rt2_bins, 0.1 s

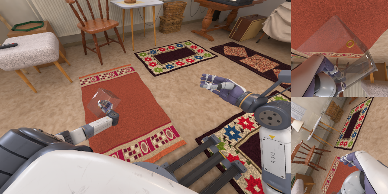R 523 -68 628, 10 99 -9, 94 -12 -31, 96, tips 15 -12 123, 21 106 124, 4 106 125, -13 107 122, -28 104 102. L 457 565 221, 19 95 25, -61 -9 79, 0, tips 14 -37 124, 22 -49 125, 5 -49 126, -13 -49 122, -27 -51 108. Head 22 50. Camera 121 29 924, 59 24 -77, 38 -93 0

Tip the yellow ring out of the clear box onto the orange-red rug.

0 128 128 128 128 128 128 0 128 128 128 128 128 128 128 128 128 128 128 128 128 128 128 126 121 128 139 124 129 255 128 128 128 128 127 129 128 128 128 128 128 128 128 128 128 128 128
